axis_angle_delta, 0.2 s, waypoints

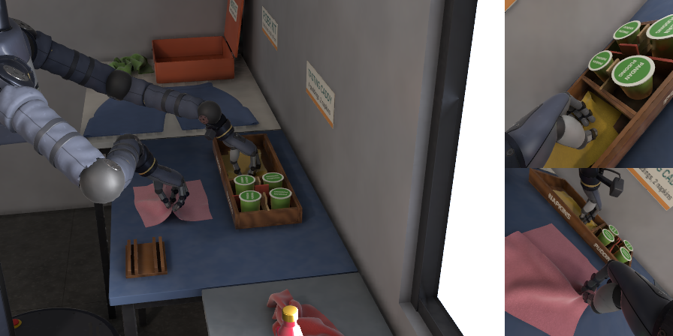R 434 -135 46, -1 0 -100, 99 15 -1, 0, tips 14 43 123, 22 54 127, 4 63 124, -13 52 121, -28 55 109. L 686 22 23, 0 0 -100, -93 36 0, 10, tips 15 -34 124, 21 -59 125, 4 -60 125, -13 -60 122, -28 -62 110. Base. Camera 244 -1779 960, 23 87 -44, 97 -26 -1

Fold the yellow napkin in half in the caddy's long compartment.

right position: 0.0 0.0 0.0; thumb: 0.3 1.7 -0.7; index: -0.2 -1.7 -0.7; middle: 0.0 -0.2 -0.1; ring: 0.0 0.0 0.0; little: 0.0 0.0 0.0
left position: -0.1 0.0 0.4; rotation: 0.38 0.92 0.09 0.3; gripper: 4.0; thumb: 0.1 1.8 -0.1; index: 0.0 -2.0 -0.1; middle: 0.0 -1.3 0.0; ring: 0.0 -1.2 0.0; little: -0.1 -1.2 0.0
base: 0.0 0.0 0.0
